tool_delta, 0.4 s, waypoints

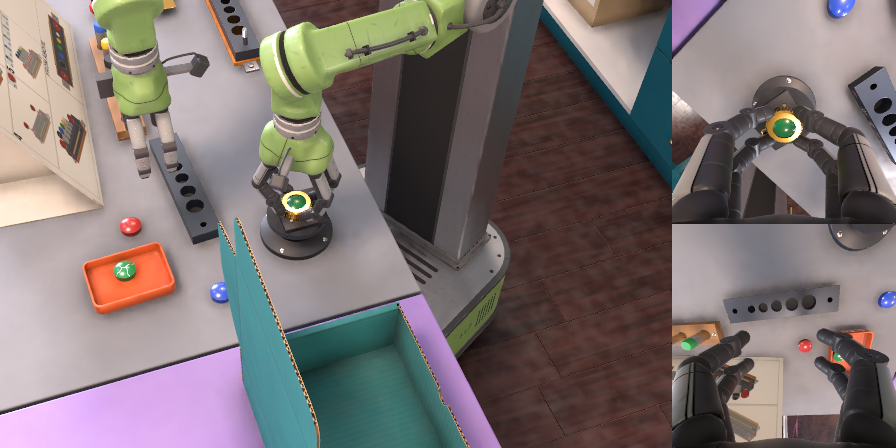R -222 942 908, 0 100 0, 33 0 -95, 74, tips 18 -45 147, 18 45 147, -18 45 147, -18 -45 146. L -19 989 851, 0 100 1, -96 0 28, 20, tips 20 17 145, 18 -18 145, -18 -18 146, -18 19 145. Base. Camera 1056, 3 77 63, 100 -4 0

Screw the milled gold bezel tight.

R501500500500500500501t500500500i500500500m500500500r500500500 L500500499501500558484t499480491i500529486m500530485r500471486 B500500500
